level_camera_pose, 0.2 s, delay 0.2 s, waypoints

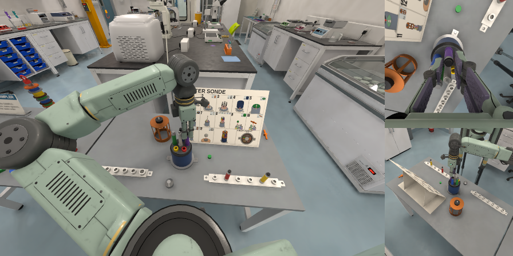R -24 381 358, 0 100 0, 31 0 -95, 22. Base. Camera 581, 0 71 71, 100 0 0
R494595339500600500531500405022 B500500500

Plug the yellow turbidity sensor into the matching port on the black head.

R501588337500600500529500404022 B500499500
